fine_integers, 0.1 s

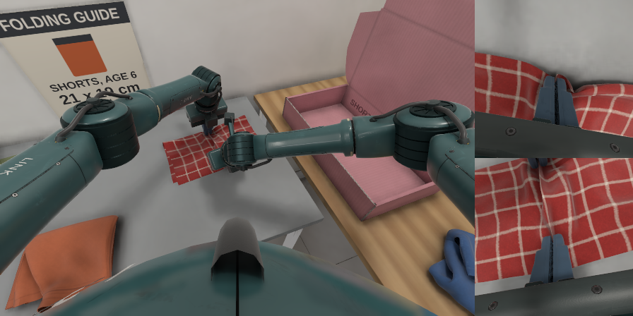R 540 42 801, 56 25 -79, 43 -90 2, 2. L 656 97 800, 21 9 -97, 43 -90 1, 2. Base. Head 0 50. Camera 106 0 1313, 64 0 -76, 0 -100 0
53970,4186,80106,-27821,-6329,-9682,174,65569,9711,79970,-30012,-6835,-3437,173,0,0,0,3,8711

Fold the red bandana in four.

53949,4183,80087,-27817,-6329,-9726,0,65605,9728,79910,-30006,-6833,-3448,0,-3,-1,0,4,8710
